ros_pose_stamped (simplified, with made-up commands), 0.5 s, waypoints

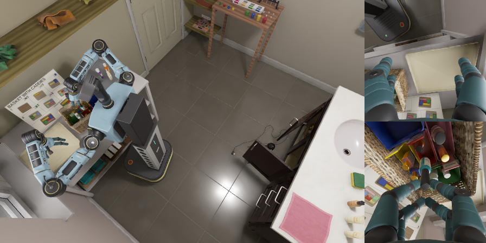R 448 -33 972, 27 21 -94, -63 78 -1, 10, tips 18 -13 130, 19 14 130, -19 6 127, -19 -6 127. L 346 316 1022, 4 -3 -100, 50 87 0, 112, tips 19 66 131, 19 -66 131, -19 -66 131, -19 66 131. Base. Camera -588 424 2210, 17 -41 -90, -94 -33 -3
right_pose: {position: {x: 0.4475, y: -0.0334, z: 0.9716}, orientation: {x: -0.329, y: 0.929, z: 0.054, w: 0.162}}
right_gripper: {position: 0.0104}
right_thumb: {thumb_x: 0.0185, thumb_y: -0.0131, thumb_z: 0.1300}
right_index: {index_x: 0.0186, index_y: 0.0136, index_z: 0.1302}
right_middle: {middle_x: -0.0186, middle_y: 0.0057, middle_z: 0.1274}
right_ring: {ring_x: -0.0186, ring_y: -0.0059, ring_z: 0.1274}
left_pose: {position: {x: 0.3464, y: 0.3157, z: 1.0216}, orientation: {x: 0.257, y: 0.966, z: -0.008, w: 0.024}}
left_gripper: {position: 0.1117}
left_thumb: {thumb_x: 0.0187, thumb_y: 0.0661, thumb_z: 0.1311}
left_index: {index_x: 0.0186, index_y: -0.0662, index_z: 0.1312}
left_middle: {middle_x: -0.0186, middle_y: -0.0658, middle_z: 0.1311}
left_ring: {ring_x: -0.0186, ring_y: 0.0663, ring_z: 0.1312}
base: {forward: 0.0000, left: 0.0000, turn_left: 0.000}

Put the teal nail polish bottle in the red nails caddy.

right_pose: {position: {x: 0.4454, y: -0.0315, z: 0.9531}, orientation: {x: -0.330, y: 0.928, z: 0.058, w: 0.163}}
right_gripper: {position: 0.0000}
right_thumb: {thumb_x: 0.0185, thumb_y: -0.0029, thumb_z: 0.1256}
right_index: {index_x: 0.0186, index_y: -0.0038, index_z: 0.1228}
right_middle: {middle_x: -0.0186, middle_y: -0.0041, middle_z: 0.1223}
right_ring: {ring_x: -0.0186, ring_y: 0.0033, ring_z: 0.1224}
left_pose: {position: {x: 0.3460, y: 0.3152, z: 1.0220}, orientation: {x: 0.257, y: 0.966, z: -0.008, w: 0.024}}
left_index: {index_x: 0.0186, index_y: -0.0658, index_z: 0.1312}
left_middle: {middle_x: -0.0186, middle_y: -0.0658, middle_z: 0.1312}
left_ring: {ring_x: -0.0186, ring_y: 0.0662, ring_z: 0.1313}
base: {forward: 0.0001, left: 0.0001, turn_left: 0.000}
